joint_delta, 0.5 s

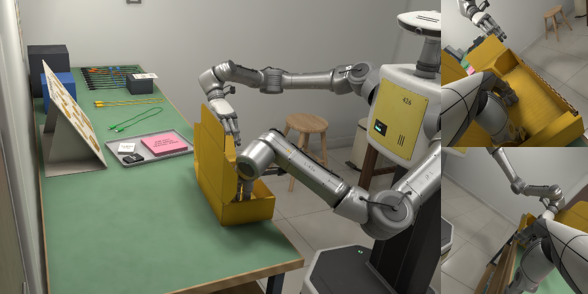R joints 48 60 -29 96 118 -82 -55, 604 -253 871, -4 22 -97, -8 97 23, 104, tips 9 -10 133, 25 113 135, 6 113 135, -11 113 132. L joints 58 31 -37 86 85 -83 -40, 682 66 818, 0 0 -100, 3 100 0, 49, tips 13 -18 134, 25 -83 135, 7 -83 135, -11 -84 131. Torso joints 589. Base. Camera 1107 1010 1510, -31 -84 -44, -95 32 7

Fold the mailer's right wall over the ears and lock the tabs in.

R611440453459441424467500t500500501i500500500m499500501r499501499 L493499498496498505493504t499503501i501497500m500500500r500500500 B500500500
